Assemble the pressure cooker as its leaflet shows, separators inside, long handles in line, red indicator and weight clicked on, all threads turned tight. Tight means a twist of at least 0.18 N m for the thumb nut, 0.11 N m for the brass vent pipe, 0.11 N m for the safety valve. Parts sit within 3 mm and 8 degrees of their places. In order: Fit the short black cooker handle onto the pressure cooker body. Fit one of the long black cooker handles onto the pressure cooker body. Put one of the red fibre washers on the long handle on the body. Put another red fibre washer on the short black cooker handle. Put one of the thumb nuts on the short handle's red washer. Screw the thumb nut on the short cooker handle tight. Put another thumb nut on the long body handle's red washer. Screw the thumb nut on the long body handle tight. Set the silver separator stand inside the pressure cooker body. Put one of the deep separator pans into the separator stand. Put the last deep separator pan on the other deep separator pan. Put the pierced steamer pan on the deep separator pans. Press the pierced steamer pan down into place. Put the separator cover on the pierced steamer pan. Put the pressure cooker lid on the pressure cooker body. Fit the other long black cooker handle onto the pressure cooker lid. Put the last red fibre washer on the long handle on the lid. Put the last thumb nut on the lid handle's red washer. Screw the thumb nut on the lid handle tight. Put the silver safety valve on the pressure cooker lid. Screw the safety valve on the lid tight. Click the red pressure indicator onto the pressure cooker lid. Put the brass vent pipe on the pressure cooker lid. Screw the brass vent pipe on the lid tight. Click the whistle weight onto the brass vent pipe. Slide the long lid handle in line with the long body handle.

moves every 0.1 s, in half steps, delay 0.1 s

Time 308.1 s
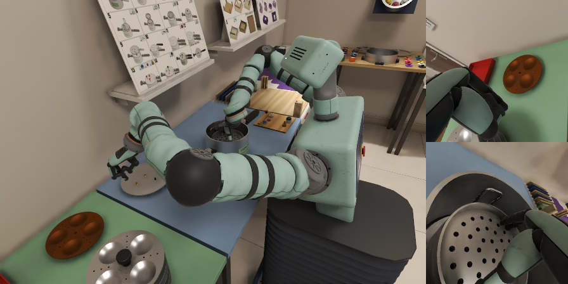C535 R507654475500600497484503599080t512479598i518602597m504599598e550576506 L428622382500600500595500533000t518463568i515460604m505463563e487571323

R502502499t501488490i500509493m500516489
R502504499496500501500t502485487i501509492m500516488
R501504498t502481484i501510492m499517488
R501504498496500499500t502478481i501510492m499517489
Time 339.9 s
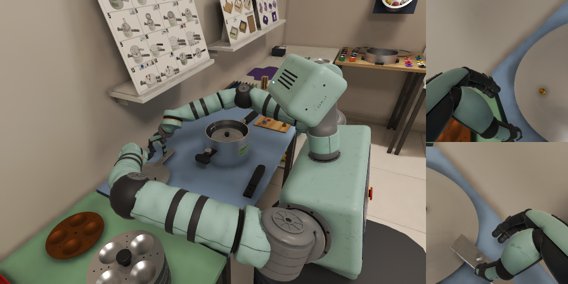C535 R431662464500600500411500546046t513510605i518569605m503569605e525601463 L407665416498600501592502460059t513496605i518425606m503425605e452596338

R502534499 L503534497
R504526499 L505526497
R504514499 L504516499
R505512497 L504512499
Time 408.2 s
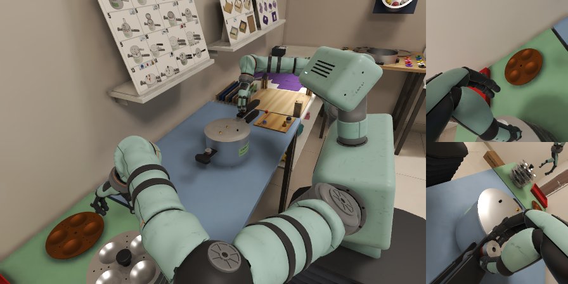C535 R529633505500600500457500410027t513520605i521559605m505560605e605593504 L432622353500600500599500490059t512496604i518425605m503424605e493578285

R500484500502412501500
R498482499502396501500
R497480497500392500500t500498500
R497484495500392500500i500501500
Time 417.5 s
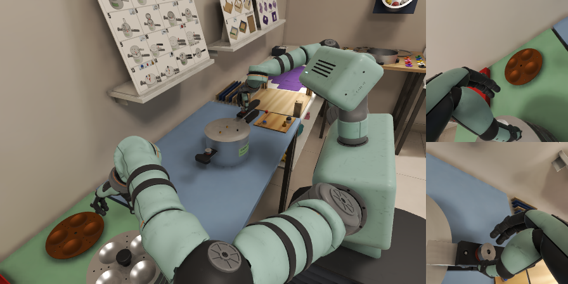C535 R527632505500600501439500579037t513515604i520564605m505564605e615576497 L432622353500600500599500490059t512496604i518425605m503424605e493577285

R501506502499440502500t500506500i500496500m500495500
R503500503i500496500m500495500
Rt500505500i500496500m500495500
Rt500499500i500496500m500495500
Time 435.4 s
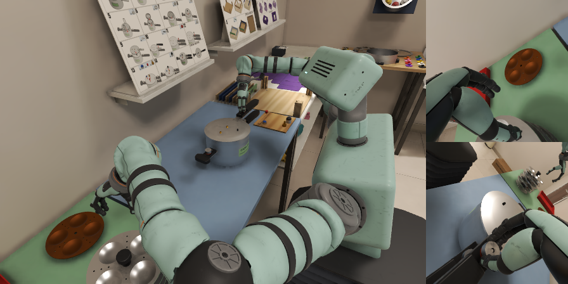C535 R528633505501600500456501410019t513522605i520553605m506554606e603592503 L432621353500600500599500490059t512496604i518425605m503424605e493578285

hold
Rt501511497i500496499m499492497
Rt500509498i500497499m499494498
Rt500503500i500499500m500498500
Rt500499500i499500500m501500500
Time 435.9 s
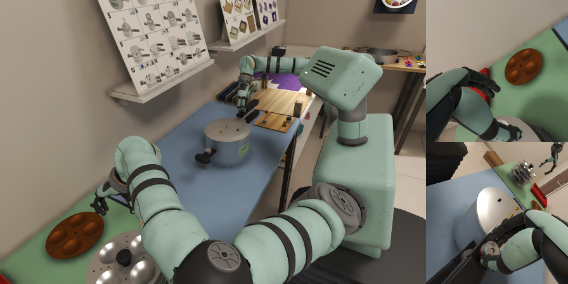C535 R528633505499600500455500411020t513522605i520554605m506555607e604592503 L432622353500600500599500490059t512496604i518425605m503424605e493577285

Rt500499500i499501500m501501500
Rt500498500i500502500m500502500
Rt500498500i500503500m500503500
Rt500496500i500504500m500503500
Rm500502499
Ri500501499
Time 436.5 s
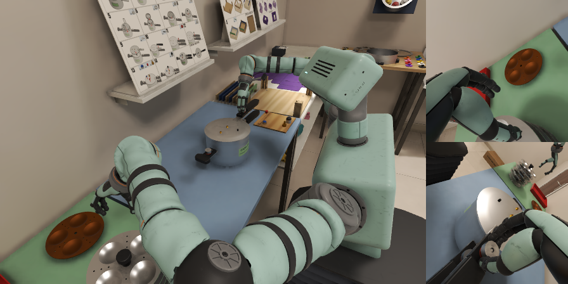C535 R528633505499600500455500411028t513518605i520558605m506559606e604592503 L432622353500600500599500490059t512496604i518425605m503424605e493577285

Ri500499500
R502496499500492500500t500498500i500501500m500503500
R502490501500454500500t500496500i500505501m500506500
R502484501502414501500t500497499
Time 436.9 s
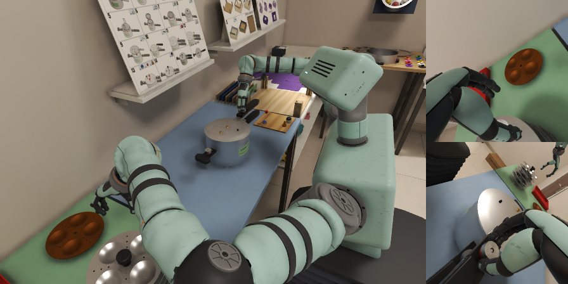C535 R528633505499600500469500405032t513516605i520560605m506561606e600592503 L432621353500600500599500490059t512496604i518425605m503424605e493577285

R499480498502396501500i500504500m499503499
R499480498501392498500i500502500
R501486496501392498500t499500500
R501490496502392501500
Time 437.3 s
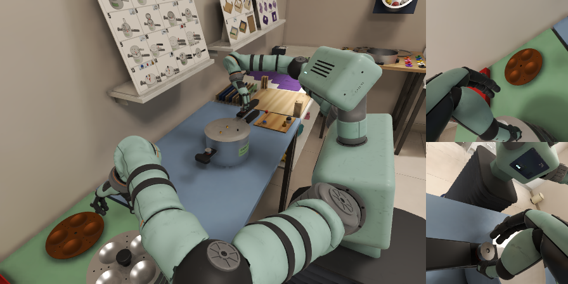C535 R528630506499600499547500412037t513514604i520564605m505564605e581585497 L432622353500600500599500490059t512496604i518425605m503424605e493578285

R501494496502392501500t500501500
R502496499502392501500
R504496499502392499500
R504496499502392499500
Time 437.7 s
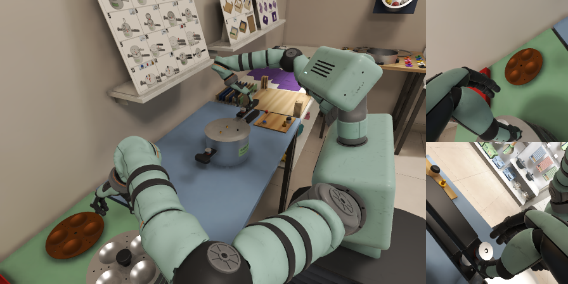C535 R527630506499600500597501475037t513515604i520564606m505564605e573574489 L432622353500600500599500490059t512496604i518425605m503424605e493578285

R504496501502392501500
R504496501502392501500
R502498499502394501500
R502498501500394500500
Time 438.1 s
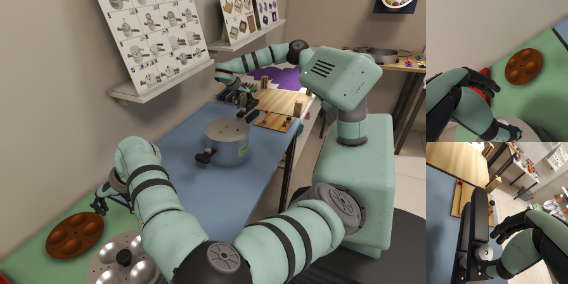C535 R527630506500600500584500555037t513515604i520564606m505564605e580567488 L432622353500600500599500490059t512496604i518425605m503424605e493578285

R502496501500394500500
R502496501500394500500
R502498501499396502500
R502498499499396502500
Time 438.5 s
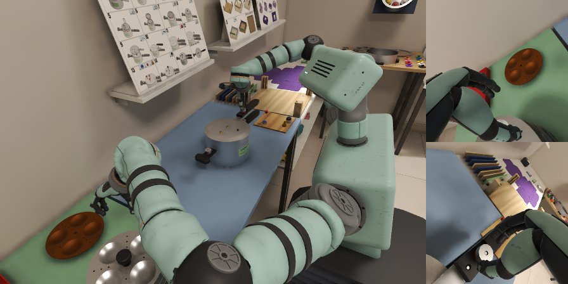C535 R527630506500600500516500599037t513515604i520564606m505564605e595567492 L432622353500600500599500490059t512496604i518425605m503424605e493577285

R504504499499394502500
R504512501498394501500
R504514501498394501500
R504512501499402502500t500502500i500497500m500498500
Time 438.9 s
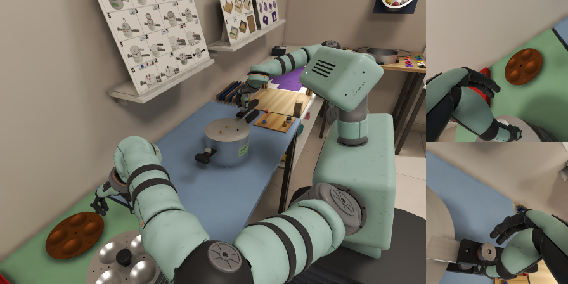C535 R527632505501600500438500579037t513515604i520564606m505564605e615576497 L432622353500600500599500490059t512496604i518425605m503424605e493577285

R504506501499442502500t500505500i500494500m500496500
R501500502498482501500m500496500
R500498500498498501500i500494499m500496500
Rt500504500i500494499m500496500
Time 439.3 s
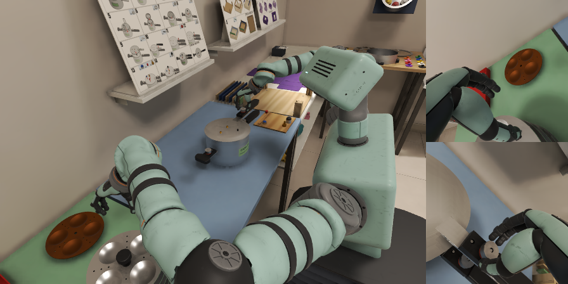C535 R527633505500600500420500560027t513519604i520558605m505560605e620579498 L432622353500600500599500490059t512496604i518425605m503424605e493577285

Ri500495500m500496500
R504498501t500501500m500496500
Rt500498500i500502500m500496500
Rm500496500
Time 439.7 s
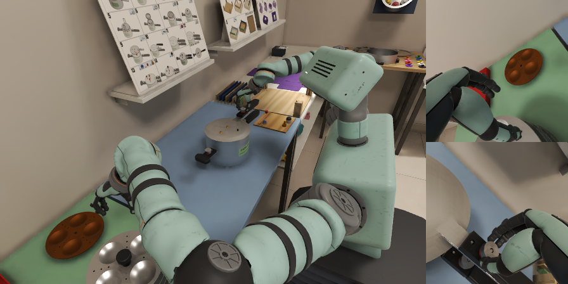C535 R527633505499600500420500560024t513519604i520555605m505555605e620579498 L432622353500600500599500490059t512496604i518425605m503424605e493577285

Rm500496500
Rt500501500i500499500m500501500
Rt500506499i500497500m500499499
Rt501511498i500495499m500497498
Rt501511498i499495499
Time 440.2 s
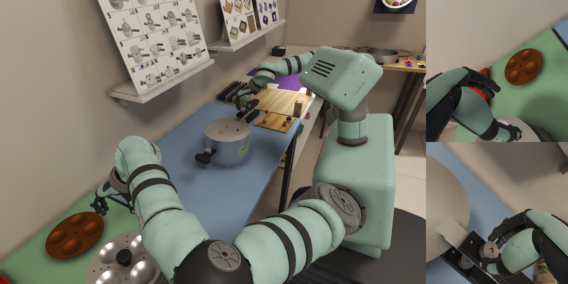C535 R527633505500600500420500560022t513520604i520555605m505554605e620579498 L432622353500600500599500490059t512496604i518425605m503424605e493577285

R502496499500508500500t501507499i499497499m500497499
R502498499500544500500t500507498i499496499m500496499
R501498498501582498500
R500496500501600498500t501508498i500495499e413458491
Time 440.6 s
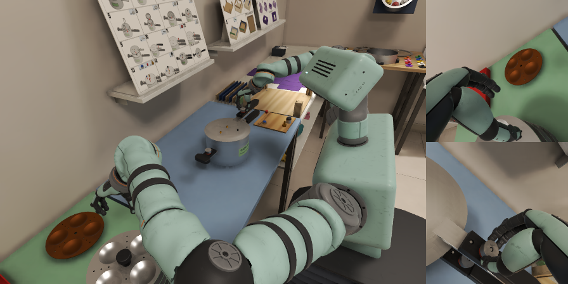C535 R527633505500600499436500577020t512522604i520555605m505553604e614576498 L432621353500600500599500490059t512496604i518425605m503424605e493577285

R500496500502606501500t502510498i500494499m500495499
R501496498502606501500t503512498
R501498498501606498500
R502498499501606498500i499494498m500495498
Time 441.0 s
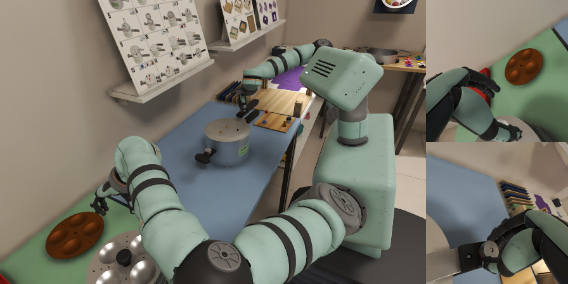C535 R527633506499600499510501599019t511522604i521554605m505553605e595569494 L432622353500600500599500490059t512496604i518425605m503424605e493577285

R502498499501604498500
R502498499501604498500
R502498501500604500500
R502498501500604500500
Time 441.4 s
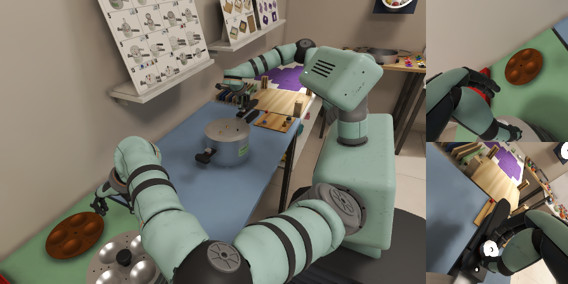C535 R527633506500600500578501562019t512522604i521553605m506553605e579570490 L432622353500600500599500490059t512496604i518425605m503424605e493577285

R502498499501604498500t504512497
R502498499500604500500
R502496501500598500500
R504496501500560500500
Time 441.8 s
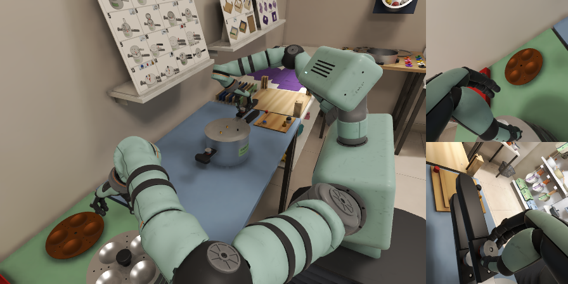C535 R527633505500600500599500488019t512522604i521554605m506553605e573575489 L432622353500600500599500490059t512496604i518425605m503424605e493577285

R504498499500520500500
hold
hold
hold
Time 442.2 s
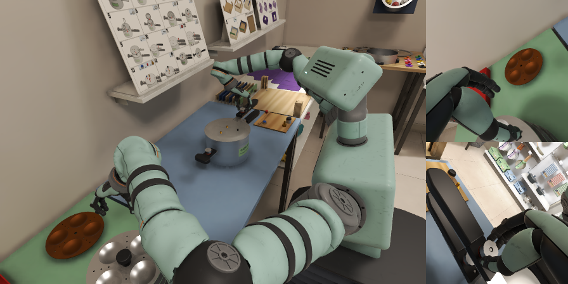C535 R527633505500600500596500471019t512522604i521553605m506553605e573576490 L432622353500600500599500490059t512496604i518425605m503424605e493577285

hold
Rt505519494i498491497m499492497
R504496501500502500500t506526490i497487495m499488495
R504496501500512500500
R504498501500528500500t506527490i497485495m500488495
R504498501500560500500i498485495
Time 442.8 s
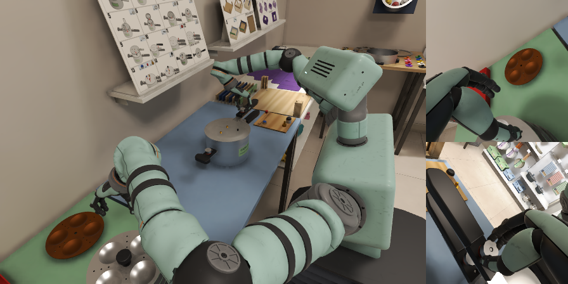C535 R527633505500600500593500464017t513523604i520554605m505552605e573577490 L432622353500600500599500490059t512496604i518425605m503424605e493577285

R504496501500592500500
R504498501500606500500
R506498502499610502500
R506498502498610501500
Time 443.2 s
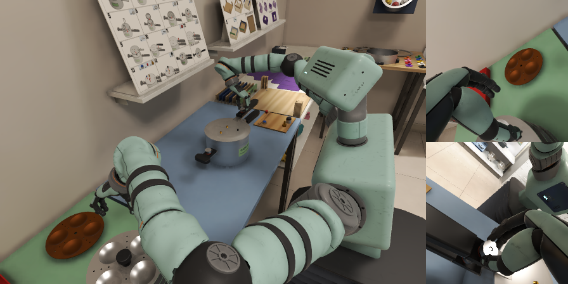C535 R527633505500600501550501413017t512523604i520553605m506552605e582587498 L432622353500600500599500490059t512496604i518425605m503424605e493577285

R506498502498610501500
R506498502500610500500t509526490m498486494
R504496501498604499500
R502496501498566501500t513526490m498485493
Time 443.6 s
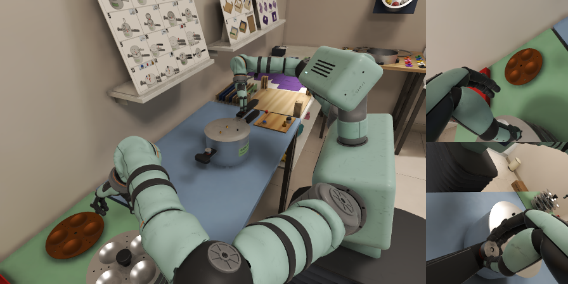C535 R527633505501600501471501404017t507524604i521552605m505554606e601592503 L432622353500600500599500490059t512496604i518425605m503424605e493577285

R501496502499524504500
hold
R502496501t515525490m501486493
Ri496483494m502490496
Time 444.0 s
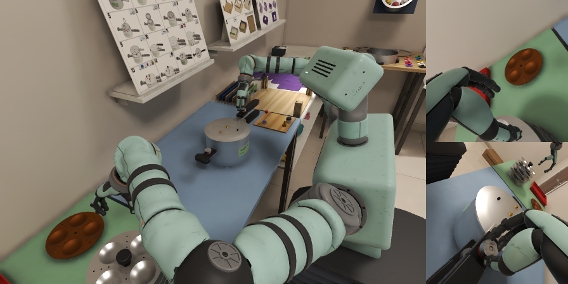C535 R527633506500600500453500412015t510525604i522554606m503550604e604593504 L432622353500600500599500490059t512496604i518425605m503424605e493577285

R504496499500502500500
Ri495481493
Rt508519494i496485495m499493497
Rt502506499i498494499m499497499
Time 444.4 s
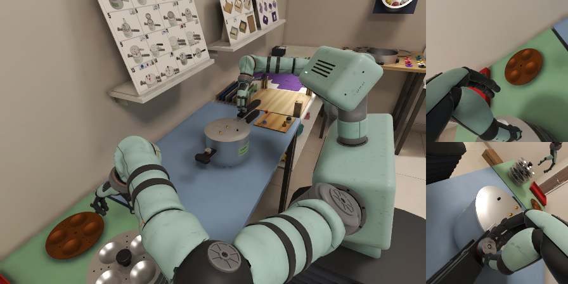C535 R527633505500600500453500412015t513525604i521556606m506550605e604593504 L432622353500600500599500490059t512496604i518425605m503424605e493577285

Rt497498500i501500500m500504501
Rt496497500i501500500m500507502
Rt497496500i501501499m500506501
Rt499496500i501501499m500505500
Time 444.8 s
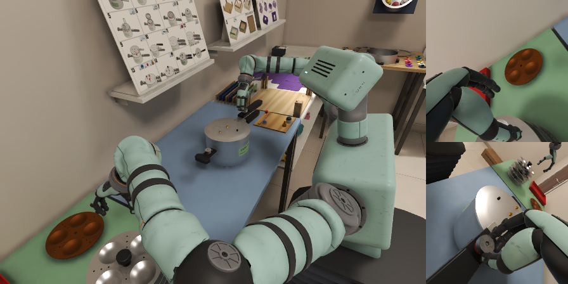C535 R527633506500600500452500412017t513524604i521558607m505550604e604592504 L432622353500600500599500490059t512496604i518425605m503424605e493577285

Rt499494500i501504499m500508500
Rt500491500i499508499m500512501
R502496499t500493500
Ri498503500
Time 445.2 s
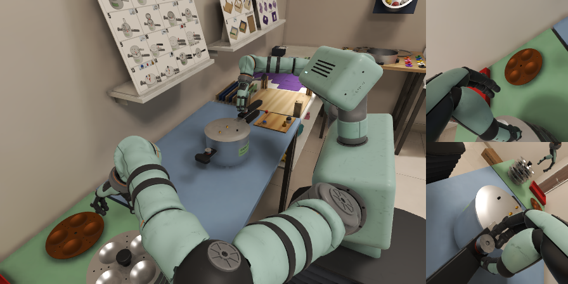C535 R527633506500600500452500412032t512517604i522564605m505560605e604592504 L432622353500600500599500490059t512496604i518425605m503424605e493577285

Ri499499500m501503500
hold
R502498499500494500500
R502498499500460500500t501500501
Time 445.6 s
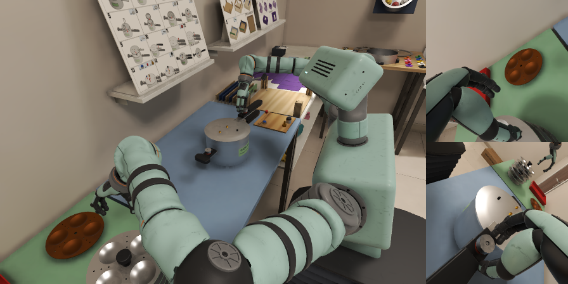C535 R527633506500600500454500411037t512514604i520564605m506564605e604593504 L432622353500600500599500490059t512496604i518425605m503424605e493577285

R502496499500424500500
R501496496500410500500
R502498494500408500500
R504498495502406501500
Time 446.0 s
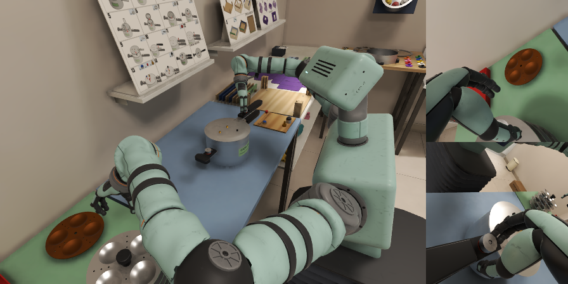C535 R528634506500600500507500400037t513514605i520565605m506564605e588591501 L432622353500600500599500490059t512496604i518425605m503424605e493577285

R503496497502412501500
R503494497500446500500i500498500
hold
hold
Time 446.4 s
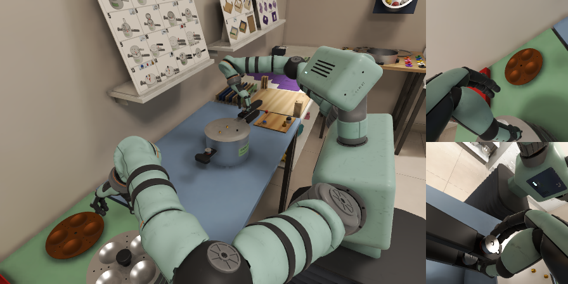C535 R528633505499600499554500416037t513515605i520565605m506564605e580586497 L432622353500600500599500490059t512496604i518425605m503424605e493577285

R504498501t500504500m500497500
Rt500506500m500495500
hold
Rt500506500m500501500
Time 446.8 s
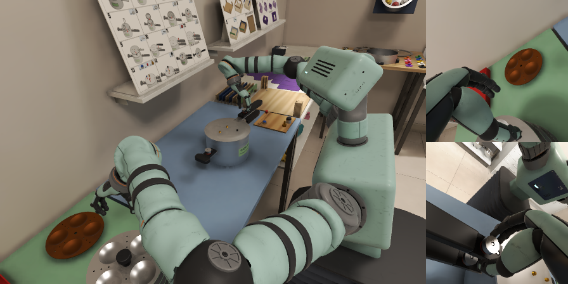C535 R528633505500600499554500416033t513518605i520565605m506562605e580586497 L432622353500600500599500490059t512496604i518425605m503424605e493577285

Rt500505500
Rt500505500
Rt500505500
Rt500505500
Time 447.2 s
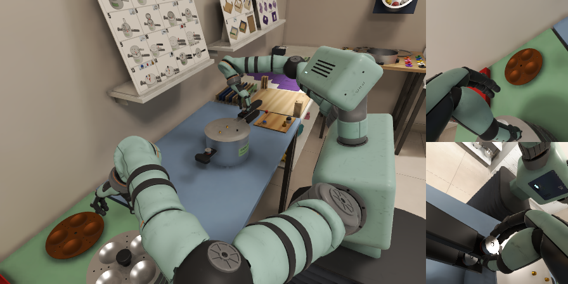C535 R528633505500600500554500416027t513524605i520564605m506564605e580586497 L432622353500600500599500490059t512496604i518425605m503424605e493577285

Rt500505500
Rt499505500
Rt499505500
Rt500505500
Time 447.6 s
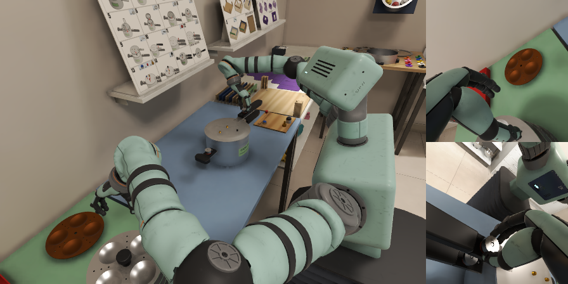C535 R528633506500600500554500416022t513529605i520564605m506564605e580586497 L432622353500600500599500490059t512496604i518425605m503424605e493577285

Rt501505498i500497500m500497500
Rt502515494i499491499m499492498
Rt503523488i499486497m499488496
Rt503525488i498485497m499488496
Rt504525488i498485496m500488496
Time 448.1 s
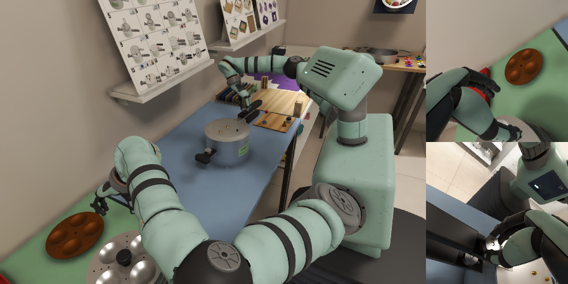C535 R528633505500600499554500416017t512532604i520563605m505561605e580586497 L432622353500600500599500490059t512496604i518425605m503424605e493577285

hold
hold
hold
hold
hold
R505498497
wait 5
R502496499502506501500
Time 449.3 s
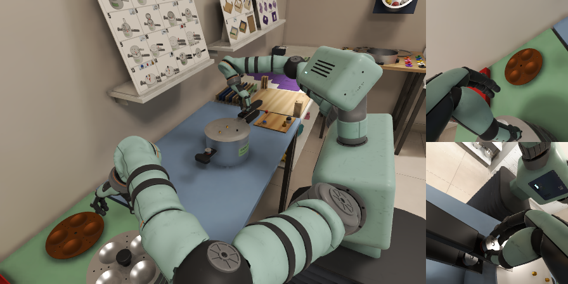C535 R528633505500600499554500416017t512532604i520563605m505560605e580586497 L432622353500600500599500490059t512496604i518425605m503424605e493577285

R502496499500522500500
R504498499500556500500
R504498499500582500500
R502496499498560499500
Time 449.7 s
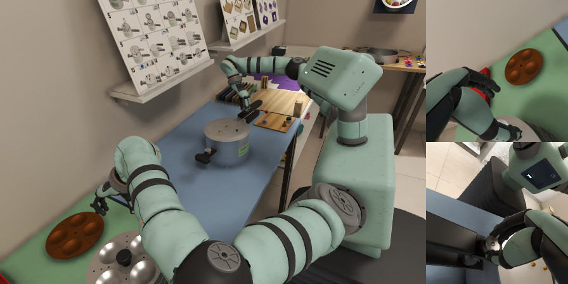C535 R528633505500600501527501404016t508533604i521562605m506562605e588591501 L432622353500600500599500489059t512496604i518425605m503424605e493577285

R501496498498524499500t511524488i497487497
hold
Rt514524489i496486497
hold
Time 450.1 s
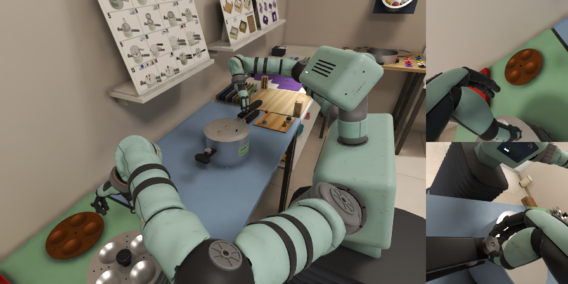C535 R528633505500600500509500400015t507534603i522562605m505560605e590592502 L432622353500600500599500490059t512496604i518425605m503424605e493577285

hold
Rt511518492i497488497m500492497
Rt504506498i499496499m500497499
Rt500499500i500501500m500501500
Rt500499500
Rt500498500i499502500m500502500
Rt500498500i499502500m500503500
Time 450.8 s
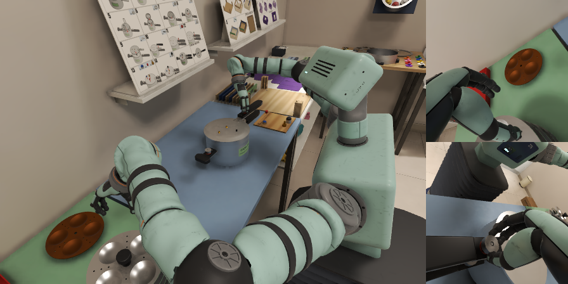C535 R528633505500600500509500400019t507531604i523564605m505561605e590592502 L432622353500600500599500490059t512496604i518425605m503424605e493577285

Rt500496500i500504500m500504500
Rm500502500
Rt502494500i500501500
Rt503491500i499498500m500498500
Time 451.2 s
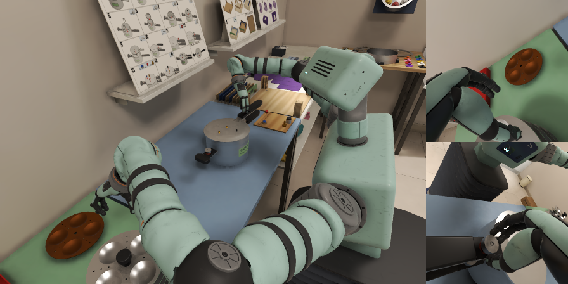C535 R528633505500600500509500400026t507527604i522568605m505564605e590592502 L432622353500600500599500490059t512496604i518425605m503424605e493577285

R502496499t504490500i498499500m500499500
R502490499t504490501i498500500m500501501
R502482499i499500500m500501501
R503472497i499498500
